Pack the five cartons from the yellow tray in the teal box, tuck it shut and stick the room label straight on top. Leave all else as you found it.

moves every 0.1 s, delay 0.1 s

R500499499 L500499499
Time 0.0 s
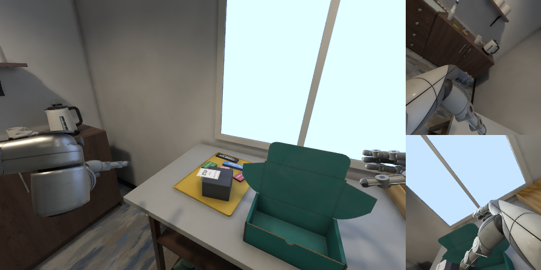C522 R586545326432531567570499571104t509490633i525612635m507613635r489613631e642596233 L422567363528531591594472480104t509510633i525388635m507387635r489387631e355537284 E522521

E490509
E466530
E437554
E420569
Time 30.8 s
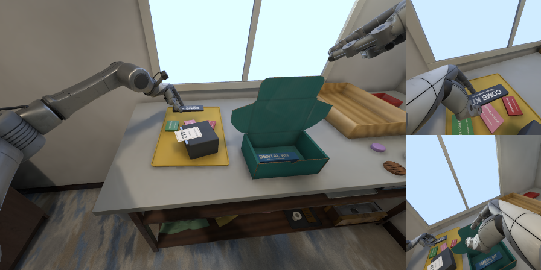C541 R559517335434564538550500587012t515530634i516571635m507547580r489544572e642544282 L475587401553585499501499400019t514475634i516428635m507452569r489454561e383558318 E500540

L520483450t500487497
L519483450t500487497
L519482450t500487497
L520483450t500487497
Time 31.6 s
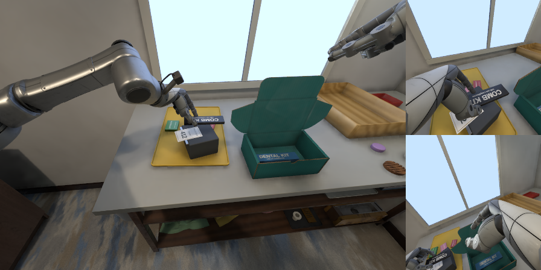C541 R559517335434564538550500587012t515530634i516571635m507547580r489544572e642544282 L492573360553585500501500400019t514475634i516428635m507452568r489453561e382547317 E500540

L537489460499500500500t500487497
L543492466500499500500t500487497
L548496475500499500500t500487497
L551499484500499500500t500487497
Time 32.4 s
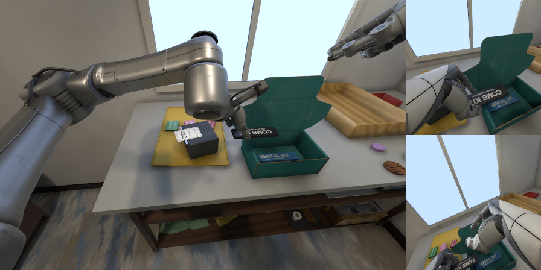C541 R559517335434564539550500587012t515530634i516571635m507547580r489544572e642544282 L533573345552585502505499400019t514475634i516428635m507452568r489453561e423541334 E500540

L552508508501498499500t500487497e554508505
L550510508501498499500t500487497
L545517507501498499500t500487497i502513497
L537525507501498499500t500487497
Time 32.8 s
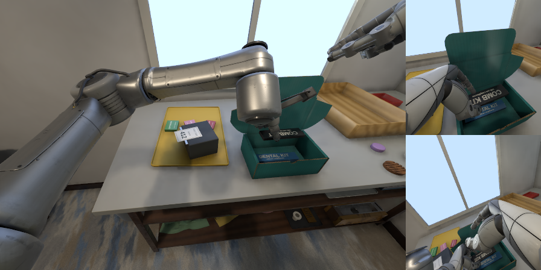C541 R559517335434564539550500587012t515530634i516571635m507547580r489544572e641544282 L555579348552585504508499400019t514475634i517428635m507452568r489453561e445544336 E500540

L523534506t499487497
L509540504501499499500t499487497
L501541503t499487497
L498538503t499487498
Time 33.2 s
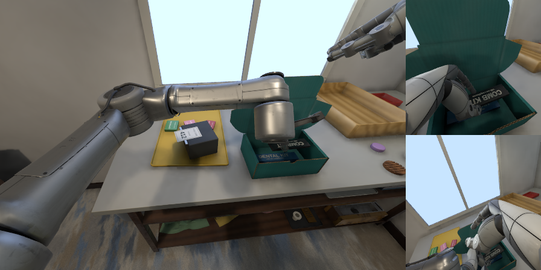C541 R559517335434564538550500587012t515530634i516571635m507547580r489544572e641544282 L561595351553585505510500400019t514475634i517428635m507452568r489453561e451552335 E500540

L498530501t499489498i501511498e500524498
L498521499t499493499i501507499e501518498
L499510499t499493499i500506499m500500502r500501501
Lt499493499m500500503r500501502
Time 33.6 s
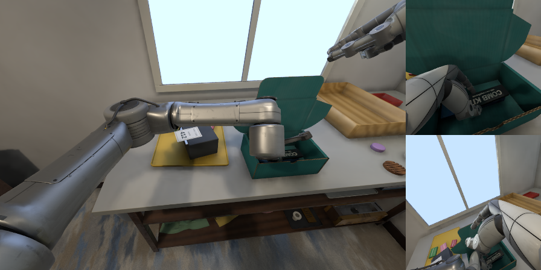C541 R559517335434564538550500587012t515530634i516571635m507547580r489544572e641544282 L561605351553585505510500400019t514475634i517427636m507452568r489454561e451559334 E500540

Lt499493498r500501503
Lt499493498m500500502
Lt499493498
Lt499493499
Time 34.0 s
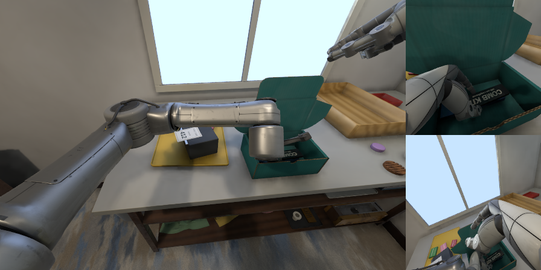C541 R559517335434564538550500587012t515530634i516571635m507547580r489544572e641544282 L561605351553585505510500400019t514475634i516427636m507452571r489455564e451559334 E500540

L498499500t499493499m500500501
Lt499493499
Lt499493499
Lt499493499
Lt499493499
Lt499493499
R500499498 Lt499496499i500503499
R504499496500502500500 Lt500500499i500501500
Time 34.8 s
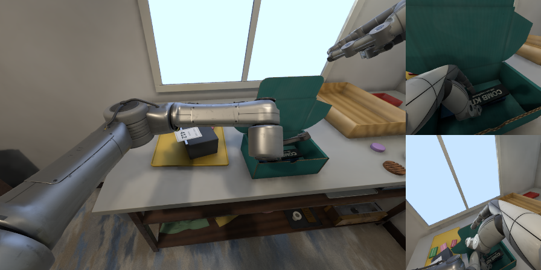C541 R559517335434564538550500587012t515530634i516571635m507547580r489544572e641544282 L561605351553585505510500400020t514476634i516427636m507452572r489455564e450559334 E500540

R508499495500503500500 Lt500501500i500499500
R511499493500504500500 Lt500501500
R514499492500505500500e506500484 L499498499t500501500i500499500
R516499490500507500500e510495473 Lt500501500i500499500
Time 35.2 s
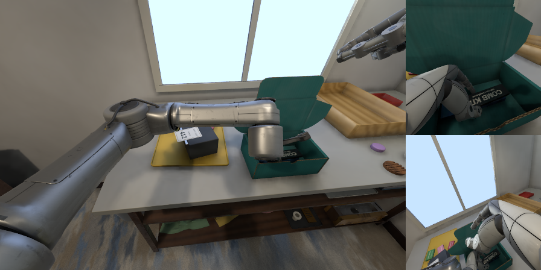C541 R564517333436564542555500583012t515530634i516571635m507547580r489544572e644544276 L561605351553585505510500400022t514477634i516426636m507452572r489455564e450559334 E500540

R518499489500507499500e510495471 L499492499t499504500i500495500
R519499489500507499500e507501479 L499480498t499504500i500493499m500500502r500501504
R519500490500507500500e506506483 L499467498t499502500r500501505
R519500490500507500500e506503479 L499456497i500498500m499500506r500501505
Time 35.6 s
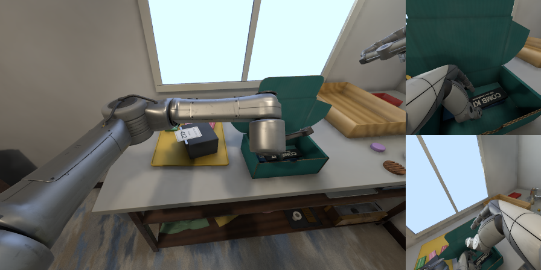C541 R573517329441564549564500577012t515530634i516571635m507547580r489544572e647543266 L561597351553585506510500400029t513481634i516419635m507452573r489455567e450554335 E500540

R519499490500507500500e505502480 L494451495t500498500m499501506r500501504
R518499489500507499500e505505484 L484453494500500499500
R518500490500507499500e504505484 L471463494500500498500m500500502
R518499490499507500500e504504483 L458475495500499498500m500500501r500500501
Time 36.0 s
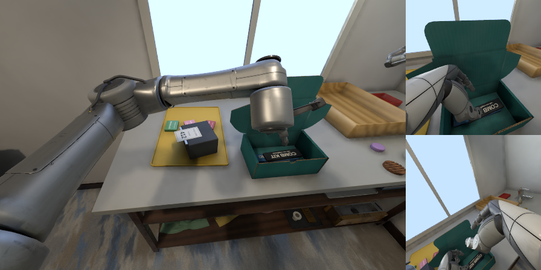C541 R582518325446564555571500570012t515530634i516571635m507547580r489544572e649545258 L554578349554584506510500401027t514479634i516419636m506453579r489456571e444544336 E500540

R518499490499508500500e503502484 L451484495501499497500m500500501
R519499490500508499500e503502482 L448489495501499497500
R518499490500507499500e503504484 L447492496500499497500
R518500490500507499500e502503484 L447493497500499496500
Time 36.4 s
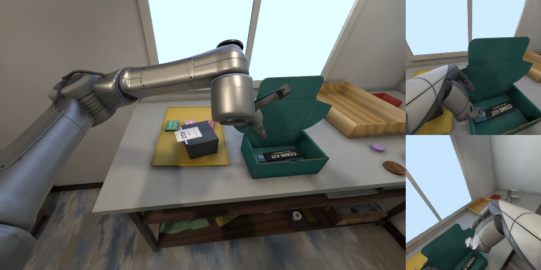C541 R591518322452564560578500562012t515530634i516571635m507547580r489544572e651546251 L534573348558581508512501401027t514479634i516419636m507453580r489456571e423543335 E500540

R516500491500506500500e501503486 L447495499500499496500
R514499492500505500500e500503491 L446496501500499495500
R511499494500505500500e500501493 L446497503500499494500
R507499495e500500493 L446499504500499494500
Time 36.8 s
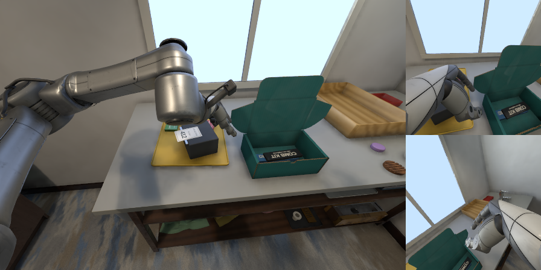C541 R598518319457564564583500556012t515530634i516571635m507547580r489544572e652548247 L512570349564576510514501401027t514479634i516419636m507453580r489456571e398546327 E500540

R504499496500502499500e501500493 L447500505501498494500
Re500499497 L447500506501498494500
L447500506501499493500
L448500506501499493500
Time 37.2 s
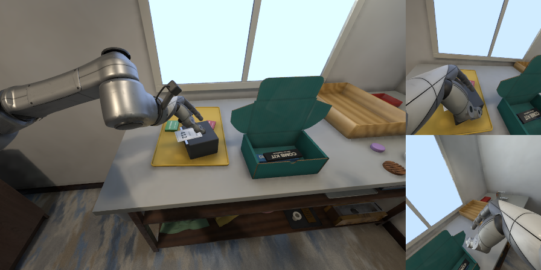C541 R600518318458564564584500555012t515530634i516571635m507547580r489544572e652548245 L489570351570570512516501401027t514479634i516419636m507453580r489456571e373550310 E500540

L454499505501498494500
L463499504500498495500
L477500502500499497500
L490500501
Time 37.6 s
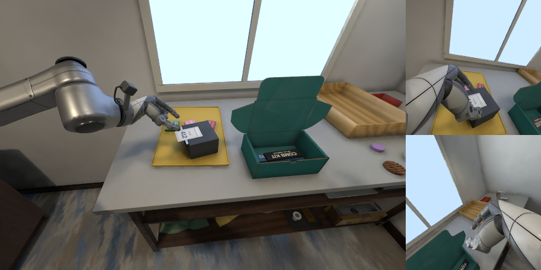C541 R600518318458564564584500555012t515530634i516571635m507547580r489544572e652548245 L475570353575565514518501402027t514479634i516419636m507453580r489456571e361550297 E500540

hold
hold
hold
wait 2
L500500498
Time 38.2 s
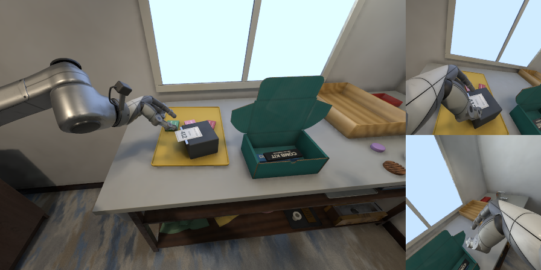C541 R600518318458564564584500555012t515530634i516571635m507547580r489544572e652548245 L474570354575565514518501402027t514479634i516419636m507453580r489456571e359550294 E500540

hold
hold
hold
B502500505
B507499519
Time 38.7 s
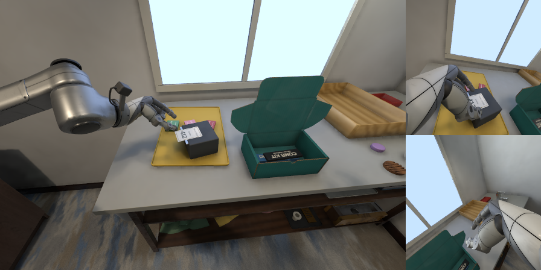C541 R600518318458564564584500555012t515530634i516571635m507547580r489544572e652548246 L474570353575565514518501402027t514479634i516419636m507453580r489456571e358550294 E500540

B515499537
B521498551
B523498557
B522498554
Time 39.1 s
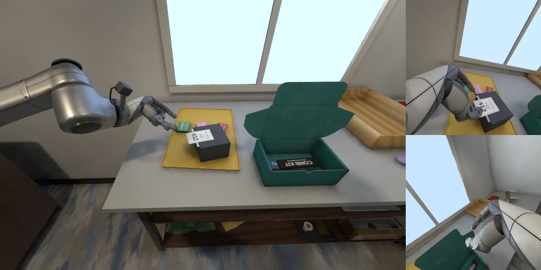C541 R600518319458564564584500555012t515530634i516571635m507547580r489544572e652548250 L474570354575565514518501402027t514479634i516419636m507453580r489456571e357550292 E500540

R499498496500500500500 B517499543
B510499525
hold
hold
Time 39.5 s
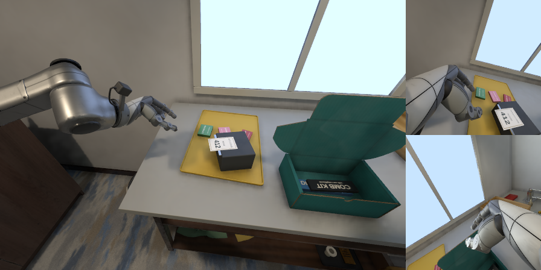C541 R600518318458565564584500555012t515530634i516571635m507547580r489544572e652548244 L474570353575564514518500402027t514479634i516419636m507453580r489456571e359550293 E500540

hold
hold
hold
E492499
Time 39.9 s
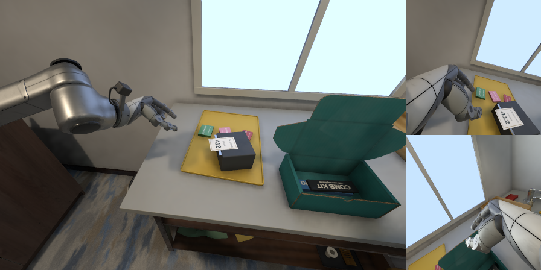C541 R600518318458564564584500555012t515530634i516571635m507547580r489544572e652548245 L474570353575565514518501402027t514479634i516419636m507453580r489456571e359550294 E500540

E468497
E439494
E419492
E421492
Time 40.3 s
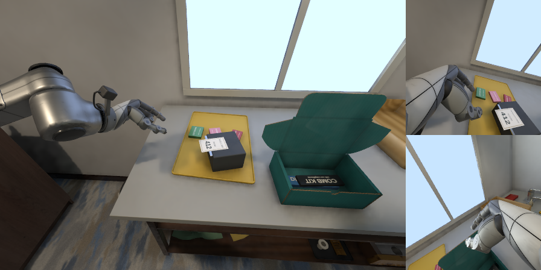C540 R585518333449564557575500566012t515530634i516571635m507547580r489544572e648548268 L456570348572565525533501406027t514479634i516419636m507453580r489456571e351550272 E491539

E445495
hold
hold
hold
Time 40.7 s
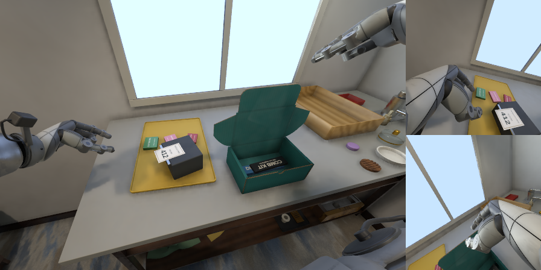C538 R559518350437564544557500582012t515530634i516571635m507547580r489544572e635548302 L430571335564565541554501416027t514479634i516419636m507453580r489456571e345551237 E478538

hold
hold
hold
L502496500499496500500t500501500i500499500
L505493501498491501500t499504500i500496500
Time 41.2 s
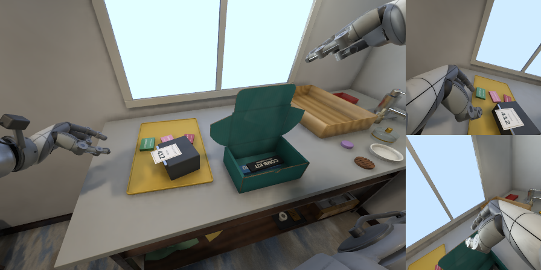C538 R559518350437564543557500582012t515530634i516571635m507547580r489544572e635549303 L429570335563565543556500417027t514479634i516419636m507453580r489456571e345550238 E478538

L509491503497487502500t499508500i500493500
L510489505496485502500t498510500i500490500
L511488506495483502500t499509500i500492500
L511489506495482502500t499505500
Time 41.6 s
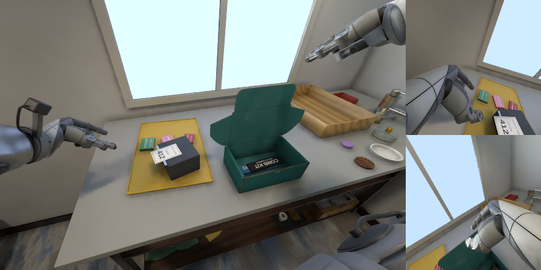C538 R559519350437564544557500582012t515530634i516571635m507547580r489544572e635548303 L432567338552569551572497431042t512489634i516409636m506453580r489456571e350547253 E478538

L510492508495482502500
L509496510495483502500
L509501512495483502500
L509506514495483502500e531486540
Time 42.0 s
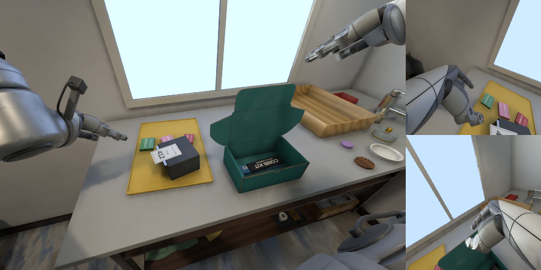C538 R559519350437564544557500582012t515530634i516571635m507547580r489544572e635548303 L436565342536574557587495452044t512491634i516408636m506453580r489456571e361542272 E478538

L508511517496482502500e530481535
L507514519496482502500e530484532
L506519520495483502500e533484530
L506523522495483502500e534484528
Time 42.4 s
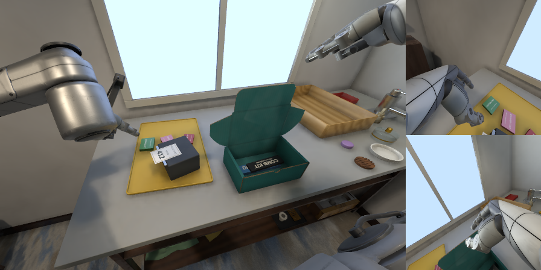C538 R559519350437564544557500582012t515530634i516571635m507547580r489544572e635548302 L438572351519578559597494476044t512491634i516408636m506453580r489456571e374534286 E478538

L505528525496483502500e537483527
L505531527496483502500e540484526
L504532528495483501500e543486525
L504531526495484501500e543490523
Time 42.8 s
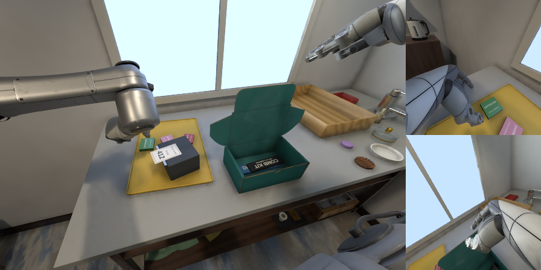C539 R558518350437564544557500582012t515530634i516571635m507547580r489544572e635548302 L440586363502583556600496502044t512491634i516407636m506453580r489456571e391528297 E478538

L503525521497487501500e537494518
L501518515498491501500e529498513
L500509507e516500507
L500502501500499500500
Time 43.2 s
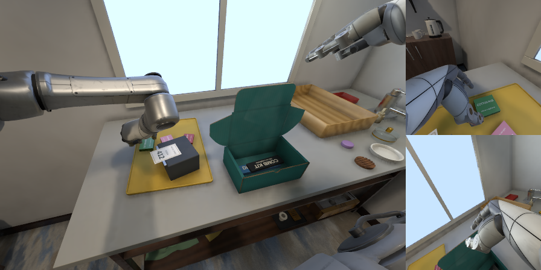C539 R558518350437564543557500582012t515530634i516571635m507547580r489544572e634548302 L440594370493585553599498516044t512491634i516408636m506453580r489456571e403526302 E478538

hold
hold
L499506504
L498514510500501500500
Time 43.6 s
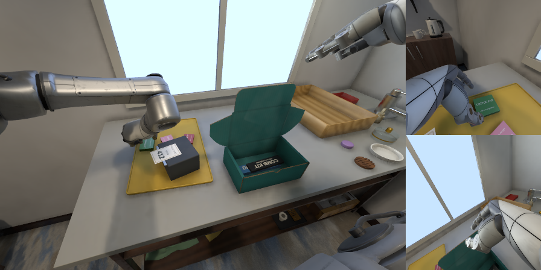C538 R558518350437564543557500582012t515530634i516571635m507547580r489544572e635548302 L440595371493585553599498516044t512491634i516407636m506453580r489456571e403527303 E478538

L498518513
L498519513500501500500
L497518511500501500500
L498517509
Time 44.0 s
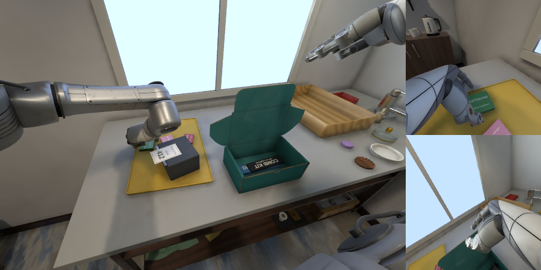C539 R558518350437564543557500582012t515530634i516571635m507547580r489544572e635548302 L439604377494585552599498515044t512491634i516408636m506453580r489456571e406532305 E478538

L500513505501501500500
L503508501
L503505499
L501505499
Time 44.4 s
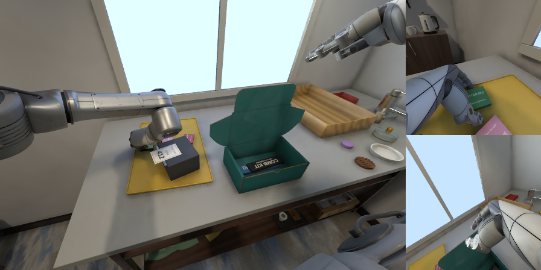C539 R558518350437564543557500582012t515530634i516571635m507547580r489544572e635548302 L440608378494585553599498514044t512491634i516407636m506453580r489456571e407535306 E478538

L499503499
hold
R499499499 L499502499
hold
Lt500495500i500504500m500500499r500500499
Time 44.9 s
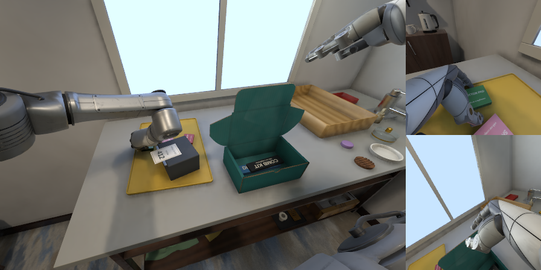C538 R558518350437564543557500582012t515530634i516571635m507547580r489544572e634548303 L440609379495584553599497514045t512491634i516407636m506453580r489456571e407536306 E478538

Lt500493500i500507500m500500496r500500497e496515500
Lt500492500e492529500
Re500501500 Lt500495500m500500497r500500497e490536499
Lt500498500i500499500m500500497r500500497e492537498
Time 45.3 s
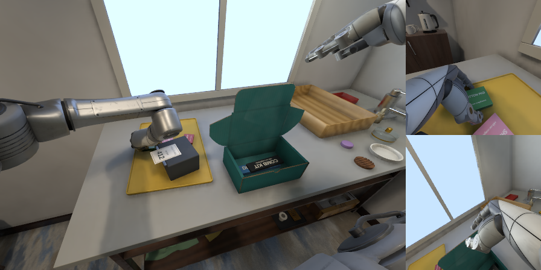C539 R558519350437564543557500582012t515530634i516571635m507547580r489544572e634548302 L440609378495585553599497514037t513486634i516414636m506453576r489456568e404545306 E478538

Lt500494499i500504499m500500497r500500497e496535498
Lt501489499i501508499m500500497r500499497
L499500499t501488499i501510499m500500497r500499497
Lt501487499i501510499m500500497r500499497
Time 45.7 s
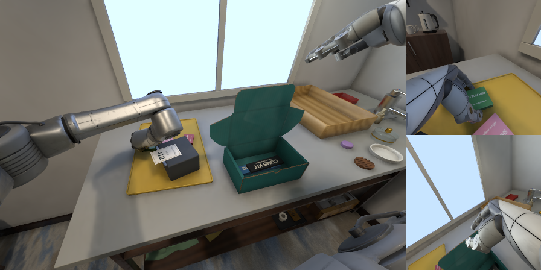C538 R558519350437564543557500582012t515530634i516571635m507547580r489544572e635549302 L440609378495585553599497514033t513484634i517417635m507453572r489455564e402554305 E478538

Lt500488499m500500497r500499497
L498500499500500500500t500488499i500510499m500499497
Lt500488499i500511499r500499498
L499500499t501487499
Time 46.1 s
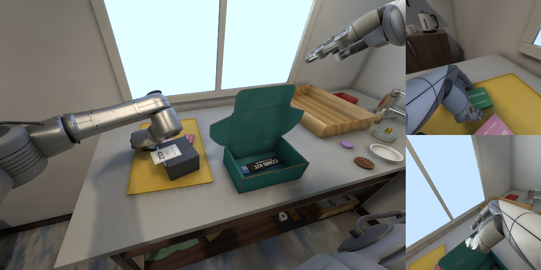C538 R558519350437564543557500582012t515530634i516571635m507547580r489544572e635548302 L440609378495585553599497514032t513483634i516417635m507452569r489454561e402553305 E478538

Lt501487498m500499499r500499499
Lt501487498
L499498499t501488498e502496501
Re500502500 L499488499t500488498e503480502
L499474499t500488498e505465502
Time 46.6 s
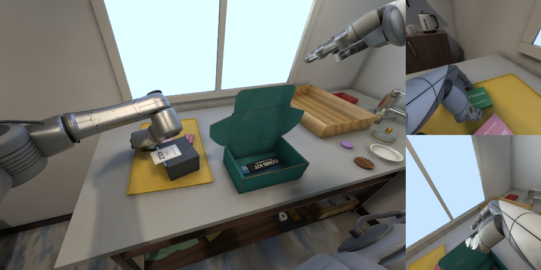C539 R558519350437564543557500582012t515530634i516571635m507547580r489544572e635548302 L440607378495585553599498514032t513482634i516416636m507451568r489453560e402549305 E478538

L500462498500502500500t500488498e502453498
L500455497500505500500t500488499e500450495
L501452494500509500500t500489499
L506453489499513500500t500489499
